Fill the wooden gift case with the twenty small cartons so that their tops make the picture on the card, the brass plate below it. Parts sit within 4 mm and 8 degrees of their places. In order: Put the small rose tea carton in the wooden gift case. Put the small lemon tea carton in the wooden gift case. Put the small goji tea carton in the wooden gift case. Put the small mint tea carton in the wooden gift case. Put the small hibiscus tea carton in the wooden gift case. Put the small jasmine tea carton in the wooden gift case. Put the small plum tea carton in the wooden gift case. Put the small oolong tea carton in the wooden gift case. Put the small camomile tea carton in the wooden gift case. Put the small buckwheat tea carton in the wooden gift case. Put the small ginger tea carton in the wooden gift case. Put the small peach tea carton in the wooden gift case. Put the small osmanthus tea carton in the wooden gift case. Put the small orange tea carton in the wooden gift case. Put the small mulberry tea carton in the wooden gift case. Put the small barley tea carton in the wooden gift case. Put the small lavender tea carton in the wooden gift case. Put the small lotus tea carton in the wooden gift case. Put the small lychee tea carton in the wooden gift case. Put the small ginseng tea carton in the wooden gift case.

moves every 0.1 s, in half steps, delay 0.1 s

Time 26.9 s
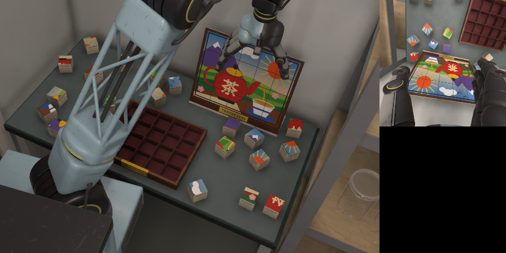C552 R556732486500600500403500526152t500408676i530590678m500590678r470590678e501605402

hold
B495500500
B482500500
B467500500
B458500500
B462500500
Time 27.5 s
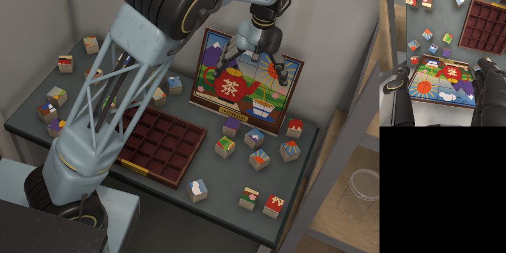C552 R554732478500600500403500526152t500408676i530590678m500590678r470590678e499606396

B476500500
hold
hold
hold
hold
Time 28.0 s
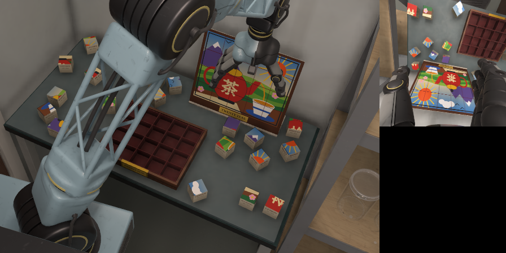C552 R552732470500600500403500526152t500408676i530590678m500590678r470590678e496605385

hold
hold
hold
Ri500506497r500506497
Ri500517492r500517492
Ri500522488r500522488
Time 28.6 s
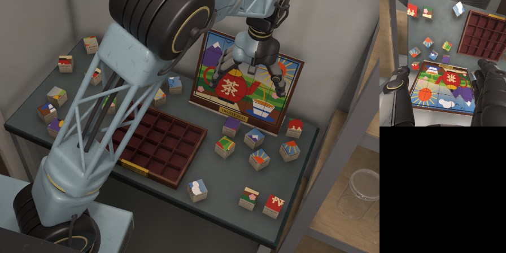C552 R552732470500600500403500526152t500408676i530591678m500590678r470591678e496605385

Ri500522487r500522487
Ri500517488r500517488
Ri500513490r500513490
hold
hold
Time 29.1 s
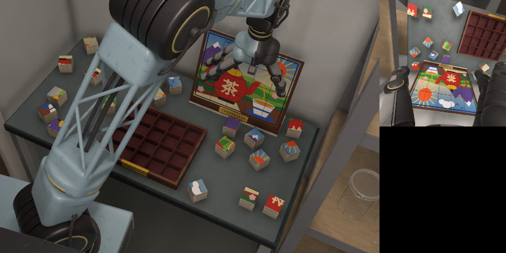C552 R552732470500600500403500526152t500407676i530620661m500590678r470620661e496605385

R504510496500504500500t500502500m500499500
R509524492500510500500t500505500m500495500
R513538487500516500500t500508500m500492500
R519546485501518501500t500510500m500490500
R520552480501522501500t500510499m500490499
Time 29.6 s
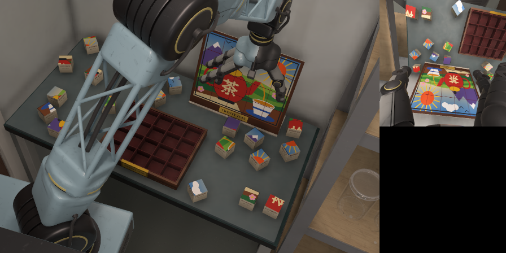C552 R553735469500600500405500530152t500411676i530624658m500586679r470624658e498606386

R523558478501524501500t500509499m500490499
R523564478501526501500t500507500m500490500
R524568476501528501500t500506500m500490500
R526570475500528500500t500507500m500489500
R526572475500528500500t500507500m500489500
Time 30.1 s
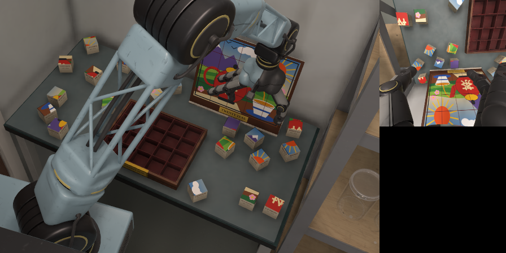C552 R559752463498600501414498552120t500425676i530624658m500568678r470624658e505611389

R526572478501528501500t500508500m500489500
R526572478501528501500t500508499m500489500
R524570476501528501500t500508500m500489500
R522566479503526500500t500509500m500488500
R520562480501522499500t500509500m500488500
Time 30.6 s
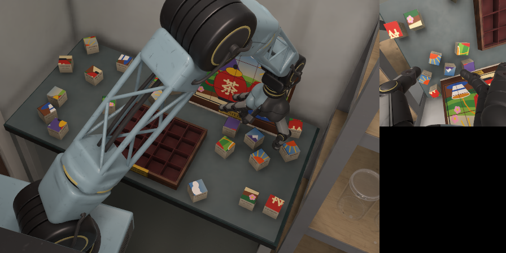C552 R565769458497600502428496570095t500435676i530624658m500553678r470624658e515619394

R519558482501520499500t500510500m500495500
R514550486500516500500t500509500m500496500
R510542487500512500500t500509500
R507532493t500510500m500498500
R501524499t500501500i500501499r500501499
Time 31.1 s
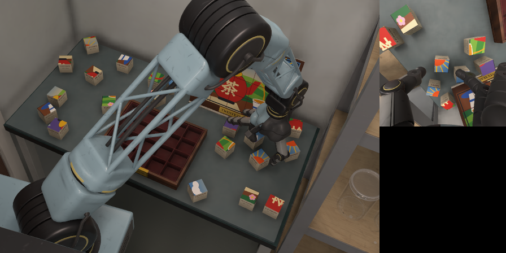C552 R570784453497600503443496582071t500447676i530624658m500542678r470624658e522626397

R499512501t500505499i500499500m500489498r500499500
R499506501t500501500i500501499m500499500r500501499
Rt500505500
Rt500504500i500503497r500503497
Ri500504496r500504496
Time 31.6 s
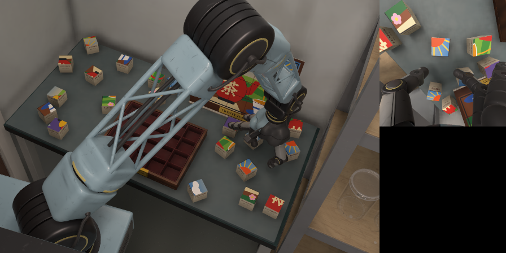C552 R570788453497600503444496583060t500454676i530621660m500537678r470621660e523627398

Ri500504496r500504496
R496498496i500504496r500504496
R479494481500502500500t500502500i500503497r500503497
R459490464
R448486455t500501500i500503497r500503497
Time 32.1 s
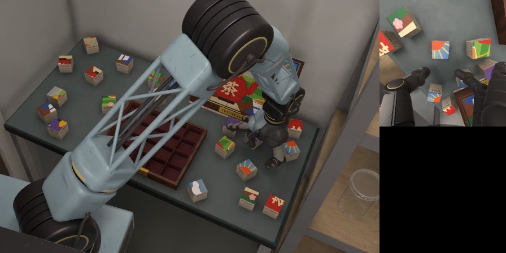C552 R568788450497600503444496583058t500458676i530620661m500539678r470620661e522626398

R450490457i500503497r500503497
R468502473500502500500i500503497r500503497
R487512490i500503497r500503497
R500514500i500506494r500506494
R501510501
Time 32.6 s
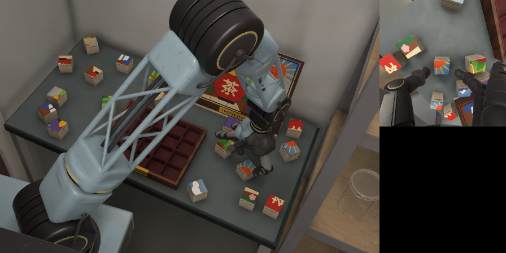C552 R559787443498600504445496584058t500458676i530618663m500539678r470618663e517621394

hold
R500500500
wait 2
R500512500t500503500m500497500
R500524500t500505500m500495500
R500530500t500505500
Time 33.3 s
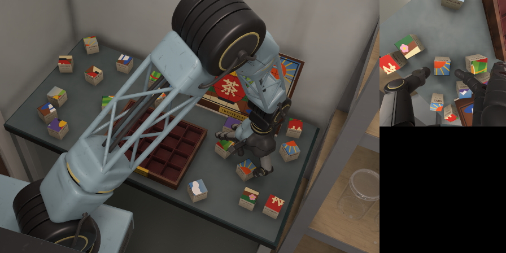C552 R560789443498600504445496584057t500459676i530619662m500539678r470619662e519622395

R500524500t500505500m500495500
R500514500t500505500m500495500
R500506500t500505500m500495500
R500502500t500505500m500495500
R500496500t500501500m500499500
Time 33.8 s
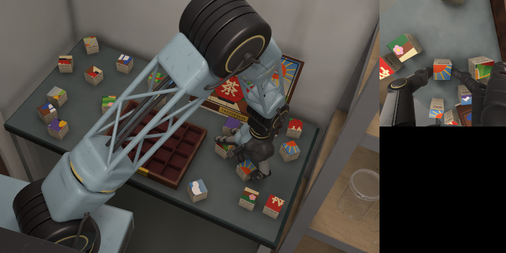C552 R560794443498600503445496584042t500466676i530619662m500531678r470619662e521625397

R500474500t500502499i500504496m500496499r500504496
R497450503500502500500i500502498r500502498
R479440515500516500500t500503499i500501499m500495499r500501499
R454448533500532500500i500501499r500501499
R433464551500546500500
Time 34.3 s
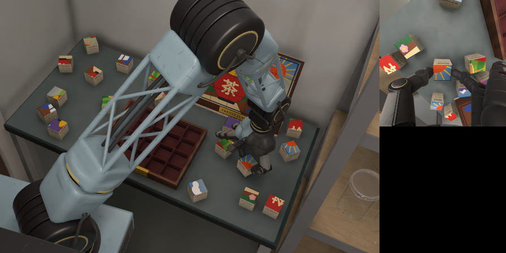C552 R559788444498600504446496584041t500466676i530617664m500530678r470617663e516620395

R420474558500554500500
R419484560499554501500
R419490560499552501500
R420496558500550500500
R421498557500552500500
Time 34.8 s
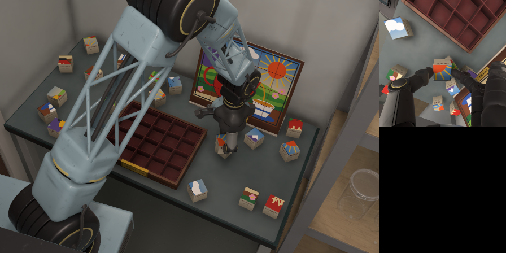C552 R539780458499600504491496600040t500466676i530615665m500530678r470615665e498614406

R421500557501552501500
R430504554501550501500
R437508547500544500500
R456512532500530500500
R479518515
